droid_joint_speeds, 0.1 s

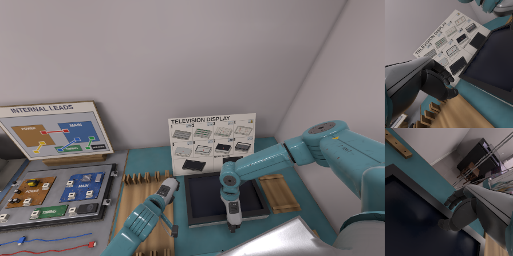R joints 57 44 -111 97 82 -59 -112, 237 -240 55, 19 -5 -98, -95 24 -19, 40, tips 15 19 124, 24 74 126, 6 74 125. L joints 9 11 -53 98 -7 -42 24, 371 -52 128, 23 -18 -96, -76 58 -29, 20, tips 15 -27 125, 21 -61 125, 4 -62 125. Torso joints 511. Base. Head -20 45. Camera 97 -28 751, 67 -25 -70, -35 -94 0

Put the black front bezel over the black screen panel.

[-0.06, -0.05, 0.07, -0.19, 0.34, -0.12, -0.30, 0.59, 0.000, 0.000, 0.000, 0.000, 0.000, 0.000, 0.000, 0.000, 0.000, 0.01, 0.02, -0.02, -0.04, 0.03, 0.11, -0.02, 0.88, -0.003, -0.015, 0.000, 0.000, 0.015, 0.000, 0.000, 0.015, 0.000, 0.000, 0.000, 0.000, 0.00, 0.00, 0.00]
